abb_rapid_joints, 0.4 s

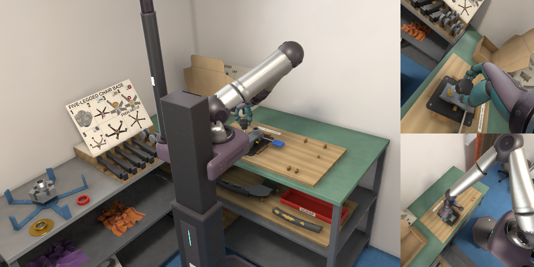R joints 30 64 50 102 -15 27 -79, 479 167 958, 1 -1 -100, 1 100 -1, 42, tips 15 18 124, 24 75 125, 7 76 125, -10 43 56, -22 42 50. Torso joints 828. Base. Camera -884 -801 1853, 63 60 -49, 64 -76 -9
MoveAbsJ [29.9,63.9,49.8,102.0,-14.8,26.8,-78.5], vmax, fine, tool0;
g_MoveTo 42.0;
Set_thumb [15.4,18.4,124.3];
Set_index [23.8,75.2,125.3];
Set_middle [6.5,75.6,125.2];
Set_ring [-10.0,43.1,55.7];
Set_little [-21.9,41.6,50.4];
Set_torso [827.9];
Set_base [0.0,0.0,0.0];

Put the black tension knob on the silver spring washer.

MoveAbsJ [30.0,64.3,49.7,102.0,-14.9,26.7,-78.8], vmax, fine, tool0;
g_MoveTo 27.6;
Set_thumb [18.1,46.3,117.3];
Set_index [22.2,61.5,122.5];
Set_middle [6.2,61.8,121.4];
Set_ring [-10.1,43.3,55.6];
Set_little [-21.5,41.6,50.3];
Set_base [-0.1,0.1,0.0];
